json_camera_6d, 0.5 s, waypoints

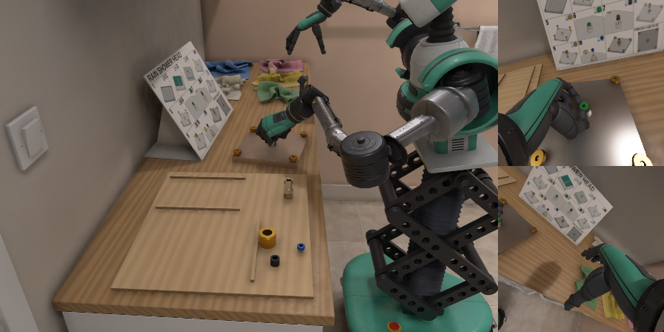R 201 -403 1496, 3 87 49, -99 -2 10, 96, tips 15 -12 123, 21 106 124, 4 106 125, -13 107 122, -28 104 102. L 72 -83 1336, -2 58 81, 100 -2 3, 5, tips 18 -32 107, 18 -60 108, 6 -45 65, -10 -42 57, -22 -41 52. Base. Camera 625, -3 -87 -49
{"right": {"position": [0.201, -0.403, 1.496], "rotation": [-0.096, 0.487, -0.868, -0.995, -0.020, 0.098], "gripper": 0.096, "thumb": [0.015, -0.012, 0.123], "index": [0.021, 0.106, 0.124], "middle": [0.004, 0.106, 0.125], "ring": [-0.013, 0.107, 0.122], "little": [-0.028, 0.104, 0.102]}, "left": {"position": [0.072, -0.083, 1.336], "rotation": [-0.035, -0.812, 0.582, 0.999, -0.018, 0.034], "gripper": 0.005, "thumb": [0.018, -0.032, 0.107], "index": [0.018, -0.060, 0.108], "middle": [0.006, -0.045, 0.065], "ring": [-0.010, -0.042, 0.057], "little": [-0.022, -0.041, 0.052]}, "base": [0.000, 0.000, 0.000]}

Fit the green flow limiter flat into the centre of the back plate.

{"right": {"position": [0.201, -0.403, 1.495], "rotation": [-0.096, 0.487, -0.868, -0.995, -0.020, 0.098], "gripper": 0.096, "thumb": [0.015, -0.012, 0.123], "index": [0.021, 0.106, 0.124], "middle": [0.004, 0.106, 0.125], "ring": [-0.013, 0.107, 0.122], "little": [-0.028, 0.104, 0.102]}, "left": {"position": [0.071, -0.082, 1.336], "rotation": [-0.035, -0.812, 0.583, 0.999, -0.018, 0.034], "gripper": 0.002, "thumb": [0.018, -0.034, 0.105], "index": [0.019, -0.057, 0.106], "middle": [0.006, -0.045, 0.066], "ring": [-0.010, -0.042, 0.059], "little": [-0.021, -0.041, 0.053]}, "base": [0.000, 0.000, 0.000]}
